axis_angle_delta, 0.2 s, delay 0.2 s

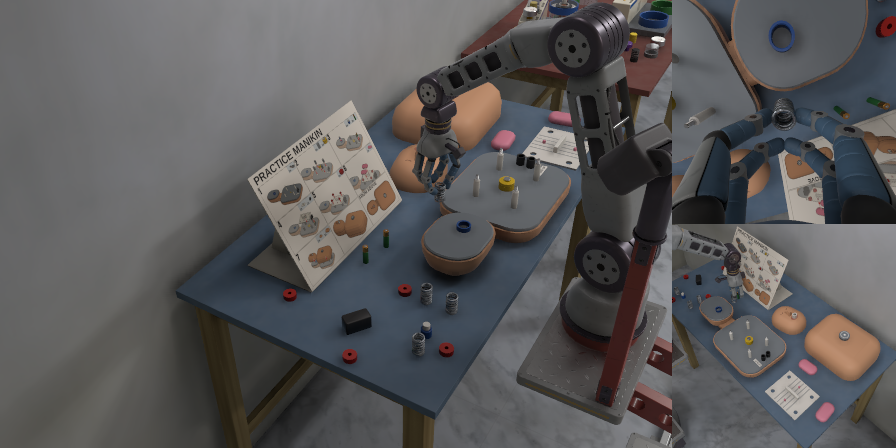R 761 -101 150, 0 0 -100, 39 92 0, 21, tips 18 -18 147, 18 19 147, -18 7 142, -18 -6 142. Base. Camera 129 1196 1108, 47 -65 -60, -83 -55 -5

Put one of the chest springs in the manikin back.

position: -2.2 -9.8 1.4; rotation: -0.95 0.31 -0.08 0.4; gripper: 0.6; thumb: 0.0 1.2 -0.4; index: 0.0 -1.8 -0.6; middle: 0.0 -0.3 -0.2; ring: 0.0 0.4 -0.2
base: 0.0 0.0 0.0
